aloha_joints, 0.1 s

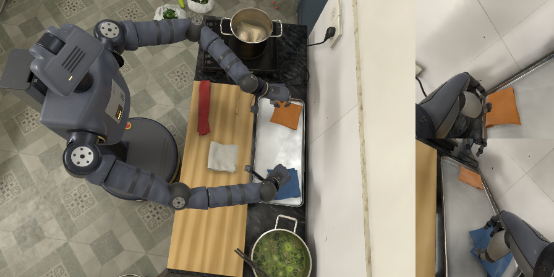R joints 67 15 -55 33 84 -55 -47, 744 -149 788, 5 6 -100, 66 75 8, 32, tips 15 15 125, 15 79 126, 6 44 75, -10 40 66, -21 39 59. L joints 73 28 -81 74 25 -53 67, 756 140 871, 35 0 -94, -94 -4 -35, 7, tips 15 -31 124, 15 -62 126, 6 -44 74, -10 -40 66, -21 -39 60. Torso joints 620. Base. Camera 473 -404 2007, -2 31 -95, 100 9 1
[1.282, 0.480, -1.413, 1.297, 0.435, -0.932, 1.173, 0.07, 0.015, -0.031, 0.124, 0.015, -0.062, 0.126, 0.006, -0.044, 0.074, -0.010, -0.040, 0.066, -0.021, -0.039, 0.060, 1.174, 0.270, -0.956, 0.581, 1.460, -0.956, -0.818, 0.33, 0.015, 0.015, 0.125, 0.015, 0.079, 0.126, 0.006, 0.044, 0.075, -0.010, 0.040, 0.066, -0.021, 0.039, 0.059, 0.620, 0.000, 0.000, 0.000]

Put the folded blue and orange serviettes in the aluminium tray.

[1.282, 0.480, -1.413, 1.296, 0.435, -0.932, 1.173, 0.07, 0.015, -0.032, 0.124, 0.015, -0.063, 0.126, 0.006, -0.044, 0.074, -0.010, -0.040, 0.066, -0.021, -0.039, 0.060, 1.172, 0.252, -0.958, 0.546, 1.455, -0.951, -0.831, 0.33, 0.015, 0.015, 0.125, 0.014, 0.079, 0.126, 0.006, 0.044, 0.075, -0.010, 0.040, 0.066, -0.021, 0.039, 0.059, 0.620, 0.000, 0.000, 0.000]
